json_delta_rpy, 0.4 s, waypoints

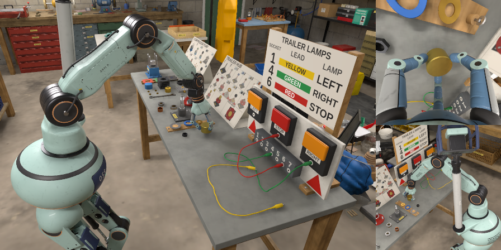R 498 335 865, 26 6 -96, 96 8 27, 50, tips 0 -32 146, 29 17 146, -29 16 146. Base. Camera 430 -835 1545, -2 87 -50, 100 2 1

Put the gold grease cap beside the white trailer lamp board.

{"arm": {"position": {"x": 111.9, "y": -42.3, "z": 12.2}, "grip": 0.25, "thumb": {"thumb_x": 0.0, "thumb_y": 11.2, "thumb_z": -3.4}, "index": {"index_x": -14.1, "index_y": -8.1, "index_z": -4.7}, "middle": {"middle_x": 12.6, "middle_y": -7.1, "middle_z": -4.4}}}
